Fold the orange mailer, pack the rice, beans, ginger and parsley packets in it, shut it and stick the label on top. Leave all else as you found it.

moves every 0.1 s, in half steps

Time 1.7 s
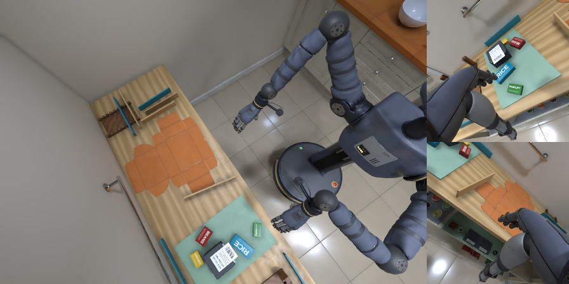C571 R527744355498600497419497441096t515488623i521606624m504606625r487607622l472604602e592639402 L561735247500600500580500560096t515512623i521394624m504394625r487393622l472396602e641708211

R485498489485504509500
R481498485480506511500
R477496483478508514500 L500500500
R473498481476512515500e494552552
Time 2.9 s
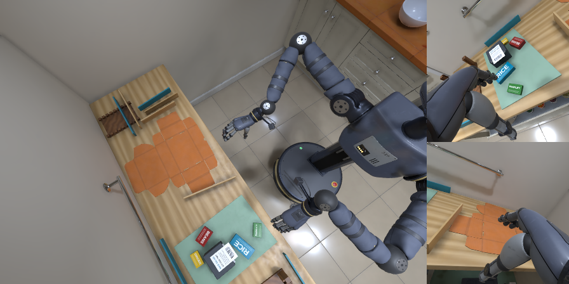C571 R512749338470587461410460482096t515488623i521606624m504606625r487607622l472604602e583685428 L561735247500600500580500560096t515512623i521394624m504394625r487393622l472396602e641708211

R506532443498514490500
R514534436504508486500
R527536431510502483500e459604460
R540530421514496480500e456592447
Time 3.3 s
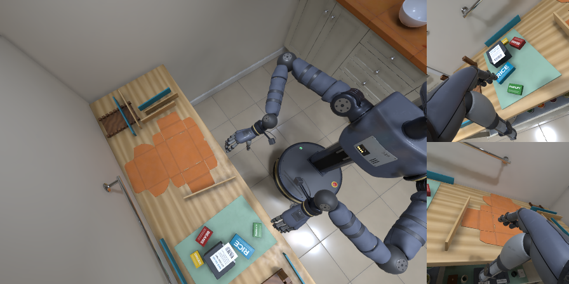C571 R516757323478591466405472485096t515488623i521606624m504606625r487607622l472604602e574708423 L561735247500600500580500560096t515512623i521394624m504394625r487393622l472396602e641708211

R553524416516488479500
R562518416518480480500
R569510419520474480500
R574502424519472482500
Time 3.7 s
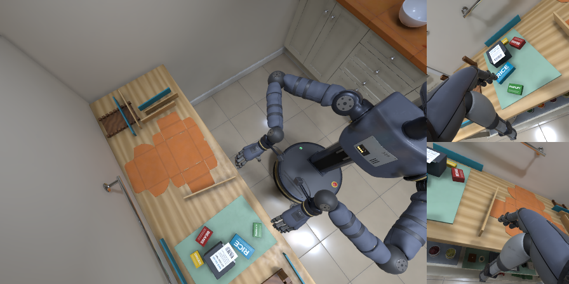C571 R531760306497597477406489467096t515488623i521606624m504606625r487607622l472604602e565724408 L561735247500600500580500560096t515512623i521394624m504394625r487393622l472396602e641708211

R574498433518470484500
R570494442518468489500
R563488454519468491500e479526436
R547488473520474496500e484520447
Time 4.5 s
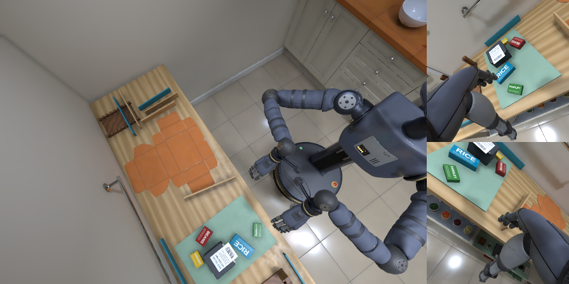C571 R547757297508600504420509441096t515488623i521606624m504606625r487607622l472604602e558732387 L561735247500600500580500560096t515512623i521394624m504394625r487393622l472396602e641708211

Re499500497
hold
hold
hold
B500500499
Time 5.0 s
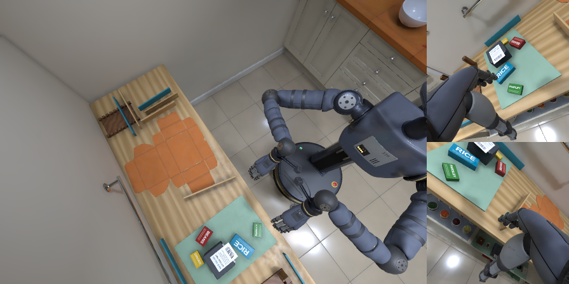C571 R547757297507600505420508440096t515488623i521606624m504606625r487607622l472604602e557732387 L561735247500600500580500560096t515512623i521394624m504394625r487393622l472396602e641708211

B500500494
B500500487
B500500479
R500500504 B500500471
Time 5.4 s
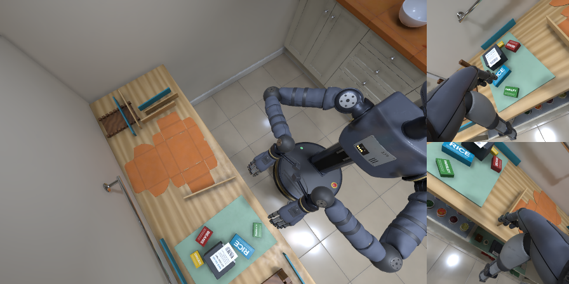C571 R546757303507600505417508444096t515488623i521606624m504606625r487607622l472604602e560732391 L558735252500600500583500556096t515512623i521394624m504394625r487393622l472396602e637708213

B500500464
L499500502 B500500458
L499500502 B500500453
B500500447
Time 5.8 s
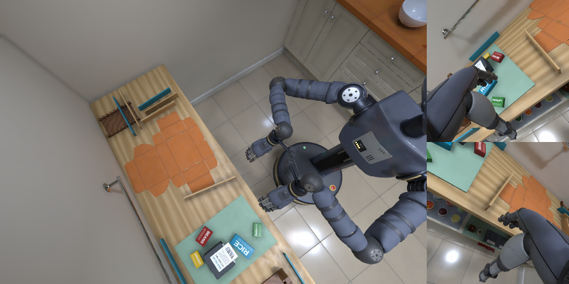C571 R544757321508600504411508456096t515488623i521606624m504606625r487607622l472604602e568732405 L548735269500600500589500545096t515512623i521394624m504394625r487393622l472396602e623708218

B500500441
L501498503 B500500436
R501500503 B500500431
B500500427
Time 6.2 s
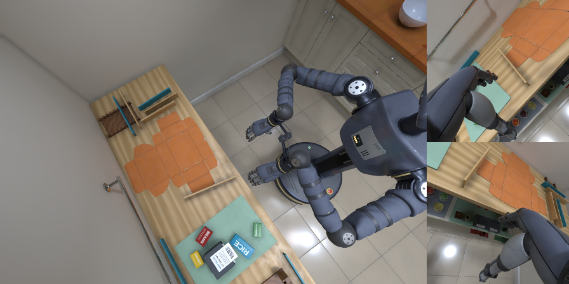C571 R545758348508600502404508474096t515488623i521606624m504606625r487607622l472604602e585732425 L539735296500600500597500526096t515512623i521394624m504394625r487393622l472396602e603708231

B500500424
B500500422
L500500500 B500500419
B500500417
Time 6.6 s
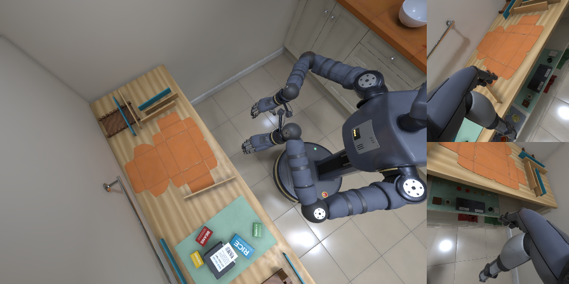C571 R554758379508600500400508498096t515488623i521606624m504606625r487607622l472604602e611732444 L536735330500600500600500502096t515512623i521394624m504394625r487393622l472396602e583708251

B500500416
L502500501 B500500416
B500500416
B500500417
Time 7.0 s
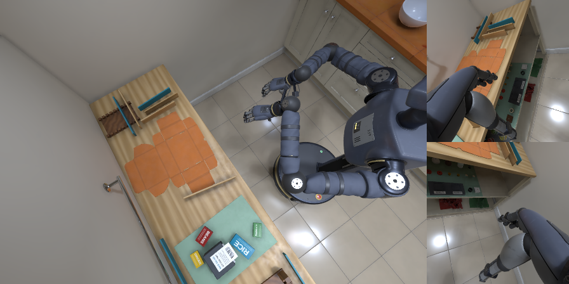C571 R571758409508600498403508523096t515488623i521606624m504606625r487607622l472604602e643732457 L541735366500600500597500477096t515512623i521394624m504394625r487393622l472396602e567708278

B500500419
B500500421
B500500424
B500500428
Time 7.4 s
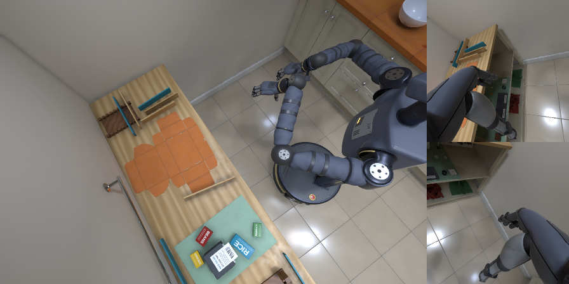C571 R593758432507600496411508545096t515488623i521606624m504606625r487607622l472604602e675732461 L554735397500600500589500454096t515512623i521394624m504394625r487393622l472396602e558708306

B500500432
B500500437
B500500442
B500500447
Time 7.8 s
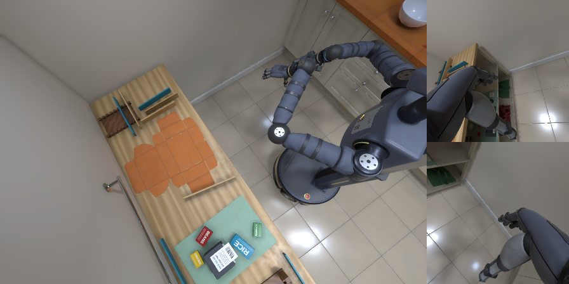C571 R614758446506600495421508561096t515488623i521606624m504606625r487607622l472604602e701732459 L569735419500600500579500439096t515512623i521394624m504394625r487393622l472396602e556708329

B500500453
R498500499 L499500497 B500500460
B500500466
B500500473
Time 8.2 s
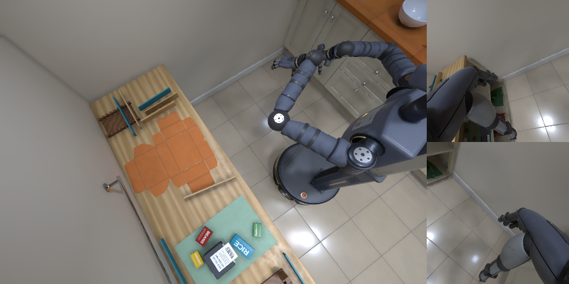C571 R628758452506600494429508570096t515488623i521606624m504606625r487607622l472604602e717732455 L580735431500600500571500430096t515512623i521394624m504394625r487393622l472396602e557708345

B500500480
R498498499 L498500499 B500500488
R496498498 L497500497
B504500499
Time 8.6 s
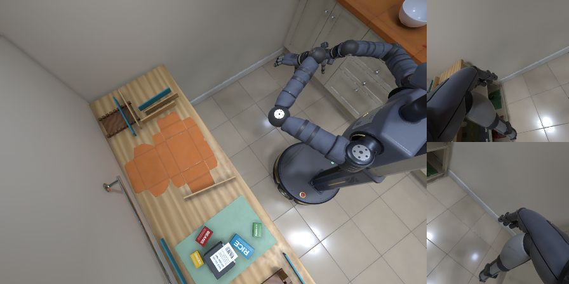C571 R632757454506600494431508572096t515488623i521606624m504606625r487607622l472604602e722732454 L583735433500600500569500428096t515512623i521394624m504394625r487393622l472396602e558708349

B511500500
B520500500
B529500501
B537500501
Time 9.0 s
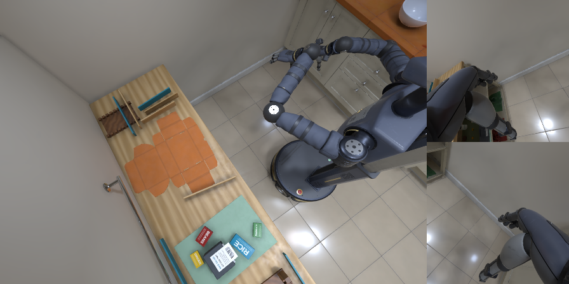C571 R627757459505600494431508572096t515488623i521606624m504606625r487607622l472604602e716732459 L578735439500600500569500428096t515512623i521394624m504394625r487393622l472396602e552708355

B544500500
L497500501 B551500500
B557500500
R499502502 B561500500
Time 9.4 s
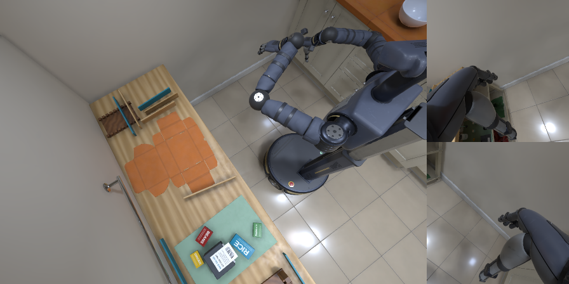C571 R609757477506600494431508572096t515488623i521606624m504606625r487607622l472604602e701732475 L561735457500600500569500428096t515512623i521394624m504394625r487393622l472396602e537708371

B565500500
B568500500
B570500500
B570500501
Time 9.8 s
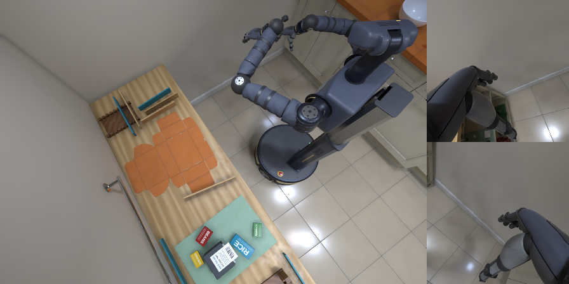C571 R589757499506600494431508572096t515488623i521606624m504606625r487607622l472604602e681732496 L540735479500600500569500428096t515512623i521394624m504394625r487393622l472396602e517708392

B569500501
B567500500
B565500500
B561500500
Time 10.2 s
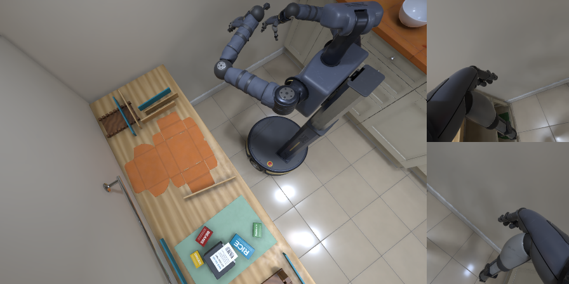C571 R568758520506600494431508572096t515488623i521606624m504606625r487607622l472604602e661732518 L520735500500600500569500428096t515512623i521394624m504394625r487393622l472396602e497708413

B556500500
B550500500
B543500500
R502498496500500500500 B535500500
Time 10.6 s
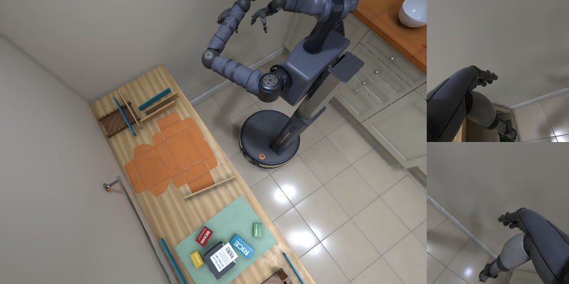C571 R554758535506600494431509572096t515488623i521606624m504606625r487607622l472604602e645732534 L505735515500600500569500428096t515512623i521394624m504394625r487393622l472396602e481708429

B527500500
B519500500
B511500500
B504500501
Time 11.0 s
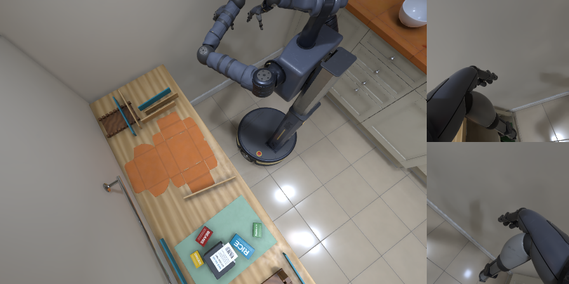C571 R549758541506600493431509572096t515488623i521606624m504606625r487607622l472604602e639732541 L500735520500600500569500428096t515512623i521394624m504394625r487393622l472396602e475708436

B501500506
B501500513
B503500522
L496502500 B505500529
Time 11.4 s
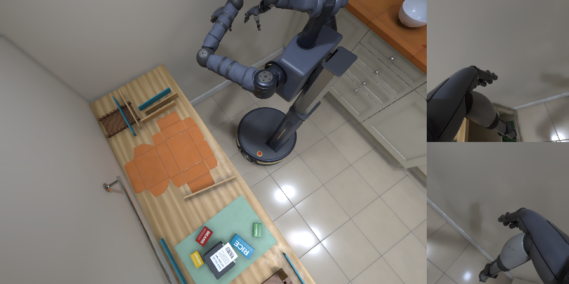C571 R543757539506600494428509569096t515488623i521606624m504606625r487607622l472604602e634732543 L495735516500600500572500431096t515512623i521394624m504394625r487393622l472396602e474708432

B506500535
R498500499 B506500541
B507500548
R499498497 L499498497 B509500554
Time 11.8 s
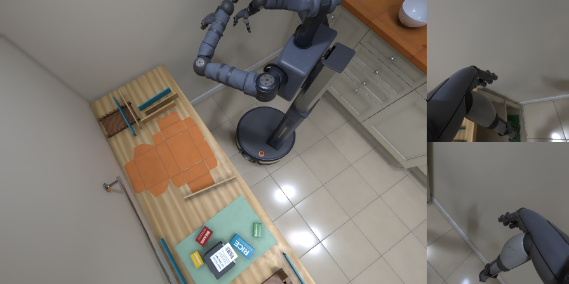C571 R527757534507600495421509560096t515488623i521606624m504606625r487607622l472604602e616732548 L482735506500600500580500439096t515512623i521394624m504394625r487393622l472396602e470708419

B510501560
B510501565
R498500499 B511501568
B512501572
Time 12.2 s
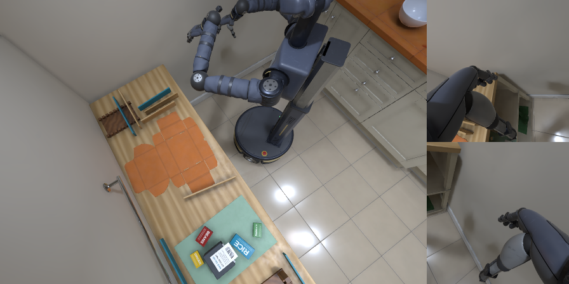C571 R498757519508600496409509541096t515488623i521606624m504606625r487607622l472604602e586732553 L461735482500600500591500458096t515512623i521394624m504394625r487393622l472396602e468708398

B512501576
R498500499 L499500497 B512501579
B513501580
B513501582
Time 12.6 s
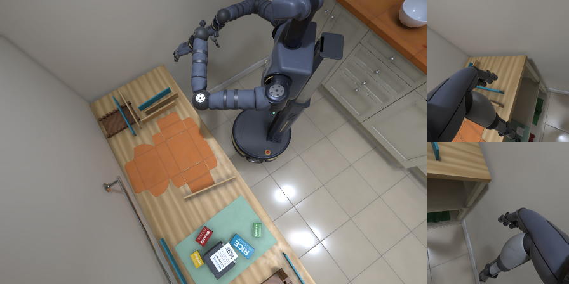C571 R471757496509600498402509518096t515488623i521606624m504606625r487607622l472604602e549732550 L444735451500600500598500482096t515512623i521394624m504394625r487393622l472396602e472708372

B513501583
B513501584
B513501583
B513501582
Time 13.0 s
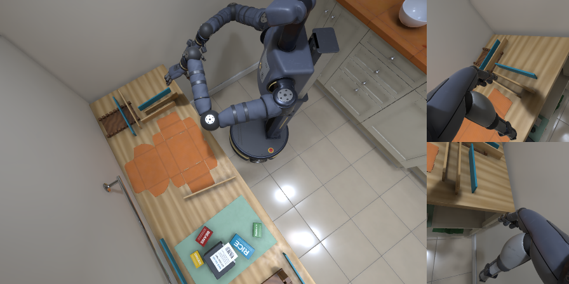C571 R450757466509600500401509493096t515488623i521606624m504606625r487607622l472604602e512732538 L435735416500600500600500507096t515512623i521394624m504394625r487393622l472396602e482708346

B513501580
B512501578
B512501575
L502500501 B511501571
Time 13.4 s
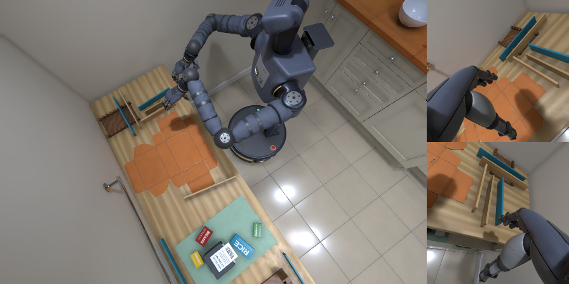C571 R438757435508600503405509470096t515488623i521606624m504606625r487607622l472604602e481732518 L435735382500600500595500530096t515512623i521394624m504394625r487393622l472396602e497708324

B511501566
R502500501 B510501561
B509501556
B508501551
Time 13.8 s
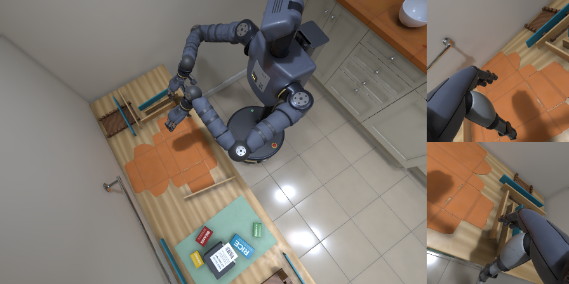C571 R434758408508600504412509453096t515488623i521606624m504606625r487607622l472604602e460732497 L440735356500600500588500547096t515512623i521394624m504394625r487393622l472396602e513708310

L501498503 B507501545
B506501539
R501500503 B505501532
B504501525
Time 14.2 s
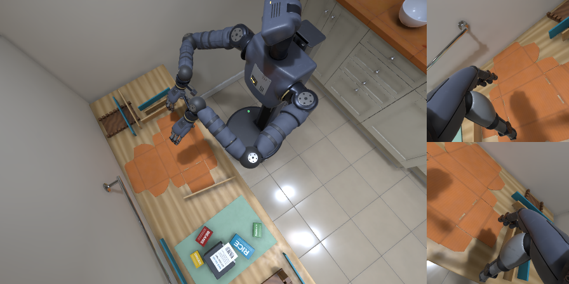C571 R434758392507600505418509444096t515488623i521606624m504606625r487607622l472604602e449732482 L446735341500600500583500556096t515512623i521394624m504394625r487393622l472396602e524708303

B503501517
R498498504 L498500504 B501501510
hold
R501500503
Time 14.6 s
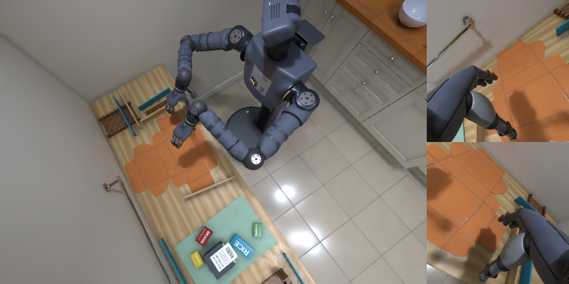C571 R434757389507600505419509442096t515488623i521606624m504606625r487607622l472604602e446732478 L447735338500600500581500559096t515512623i521394624m504394625r487393622l472396602e527708302

R502500501 L502498501
hold
hold
hold
hold
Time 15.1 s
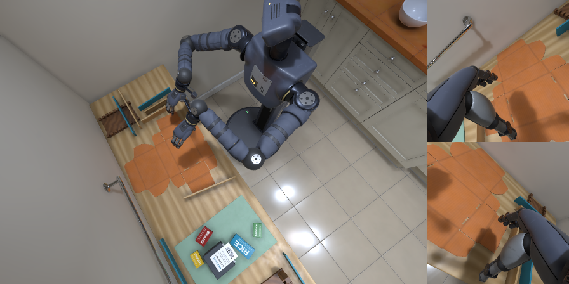C571 R434757389507600505419509442096t515488623i521606624m504606625r487607622l472604602e446732478 L447735338500600500581500559096t515512623i521394624m504394625r487393622l472396602e527708302

L508510486497516501500t500499500i500501500r500503500l500502501 B500500500
L516520470496532500500t500493502i500504501m500502500r500505500l500504502
L522524462496536500500t500498501i500502501m500503500r500503500l500501501
L522524462497536503500t500492502i500505501m500501500r500505500l500503502
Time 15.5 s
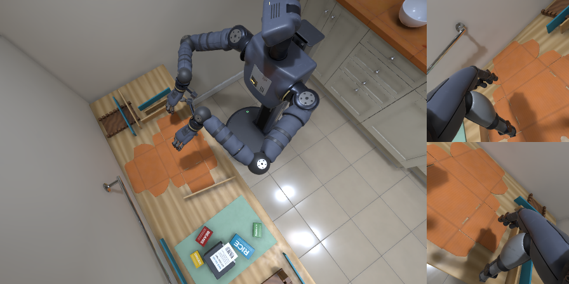C571 R434757389507600505419509442096t515488623i521606624m504606625r487607622l472604602e446732478 L450738333500600497590501543096t515508624i521397625m504395625r488397622l472398604e534711296

L521524463497536503500t500484503i500510503m500503501
L518524464495538502500t500496500i500505500m500505500r500505500l500502501
L518522464495538502500i500502499r500503500l500503501
L521522463497536501500i500502498m500504499r500505500l500504502
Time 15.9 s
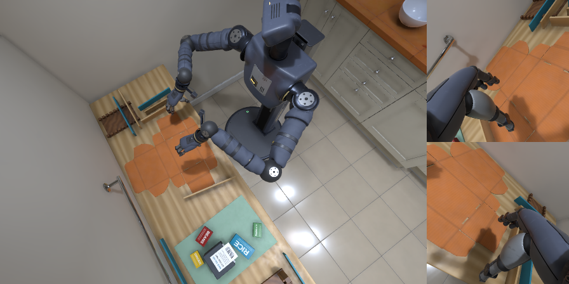C571 R434757389507600505419509442096t515488623i521606624m504606625r487607622l472604602e446732478 L454744325497600494599504515084t515501626i521405627m504400625r488403622l472403606e547715289

L521524463497536501500i500500498m500505500
L519524463495536502500t500500499i500501499m500505500r500505500l500502501
L519524463495536502500t500497499i500504500m500506500l500502501
L518524464496536500500t500496500i500505500m500505500r500505500l500504502e541502486
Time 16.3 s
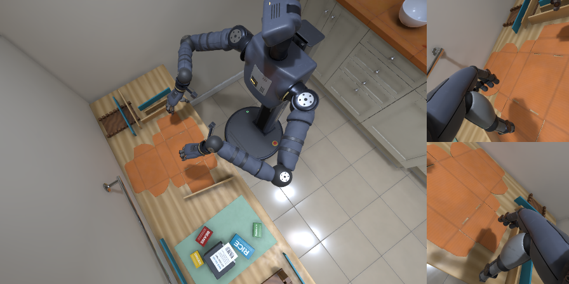C571 R434757389507600505419509442096t515488623i521606624m504606625r487607622l472604602e446732478 L458749317494600492599505488080t515502624i521407625m504406625r488408622l472407608e557717285

L518524464495538502500t500495500i500505500m500505500e538502489
L521524463495538502500t500494500i500505500m500505500r500505500l500504501e537506490
L521524463496536500500i500505500m500505500l500503501e529506493
L519522463496536500500t500495500i500505500m500505500r500505500l500505500
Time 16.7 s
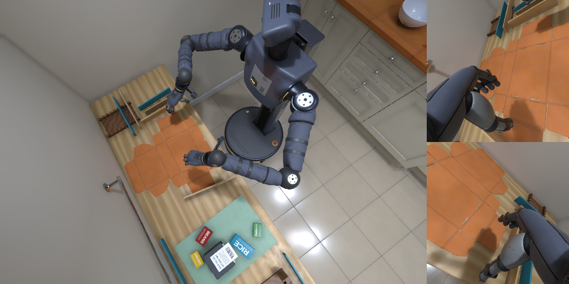C571 R434757389507600505419509442096t515488623i521606624m504606625r487607622l472604602e446732478 L463754309491599491592505461067t515495624i521414625m504413625r488414622l472411609e565718283

L519524463495538502500t500495500i500504500m500505500
L521524463495538502500t500495500i500505500m500505500r500505500l500504500
L521522463495536502500t500495500m500504500l500502500
L519524463495536502500t500495500i500505500m500505500r500505500l500505500
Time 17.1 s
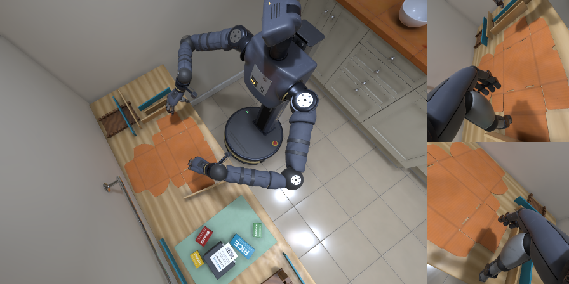C571 R434757389507600505419509442096t515488623i521606624m504606625r487607622l472604602e446732478 L467759301487599490577504437055t515489624i521420625m504419625r488419622l472417609e568720283

L519524463495538502500t500495500m500504500
L518524464496538500500t500496500i500505500m500505500r500505500l500504500
L518524464496538500500t500496500m500504500l500503500
L519524463495536502500t500496500i500505500m500505500r500505500l500505500
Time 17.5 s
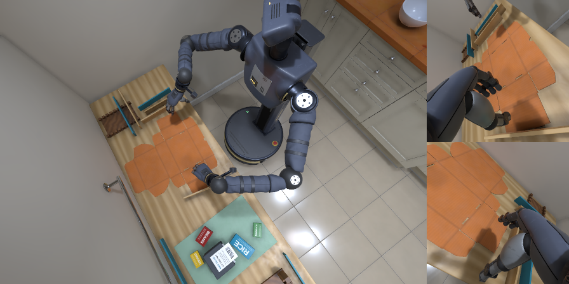C571 R434757389507600505419509442096t515488623i521606624m504606625r487607622l472604602e446732478 L471764293483598492557503418044t515484624i521425625m504425625r488424622l472422609e568722283

L522530462495532502500t500496500
L523538460496526500500t500496500i500505500m500505500r500505500l500505500
L524550456498516499500t500496500i500504500m500504500r500504500
L524556456498508499500t500496500
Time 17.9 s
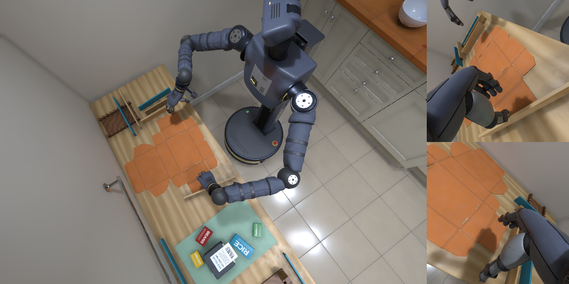C571 R434757389507600505419509442096t515488623i521606624m504606625r487607622l472604602e446732478 L476773284481598493540501408034t515479624i521430625m504430625r488430622l472428609e567725284

L515538472t500496500
Lt500494499i500503500m500502500
Lt499498500i500501500m500501500
Lt500494499i500503499m500502499
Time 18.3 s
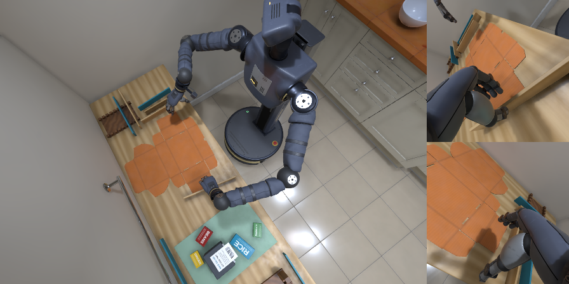C571 R434757389507600505419509442096t515488623i521606624m504606625r487607622l472604602e446732478 L478778280481598493539500408026t515474624i521433625m504432625r488431622l472429609e567727285

L500500500t500501500i500499500m500499500
hold
L501514498t500502501i500499501m500500501r500501500l500502500
L503540499e498510504
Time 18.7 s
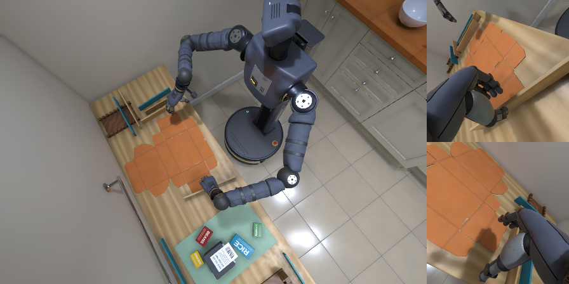C571 R434757389507600505419509442096t515488623i521606624m504606625r487607622l472604602e446732478 L478779280481598492539500408027t515474624i521432625m504432625r488431622l472429609e567727285

L502552501t500499500i500501500r500503500l500503500e498514505
L500542500t500493499i500505499m500502499
L498524499t500495500i500506500m500506500r500505500l500505500
L500512500t500496500r500504500
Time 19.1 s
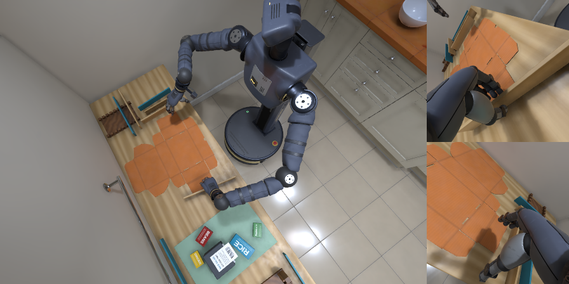C571 R434757389507600505419509442096t515488623i521606624m504606625r487607622l472604602e446732478 L478787280481598492539500408019t515470624i521437625m504435625r488435622l472433609e566730286

Lt500501500i501500500m499500500
Lt500495499i500503499m500501499
Lt500498500i500504500m500504500r500503500l501504500
Lt500497500r500505500l501506500
